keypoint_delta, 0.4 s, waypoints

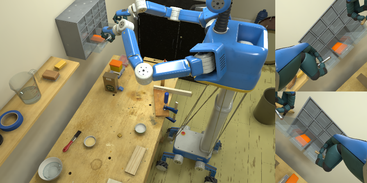R -159 873 1420, -33 94 8, -92 -34 22, 0, tips 18 35 106, 19 52 108, 7 44 65. L -227 871 1230, -32 94 12, 84 34 -42, 0, tips 18 -33 106, 19 -51 108, 6 -45 63. Base. Camera 1436, -2 75 67, 100 2 0

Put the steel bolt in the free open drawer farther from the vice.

R402500534523506494522510494t500503499i501495497m500500500 L404500536515503492521509489t500498499i502508495m500500501 B500500500
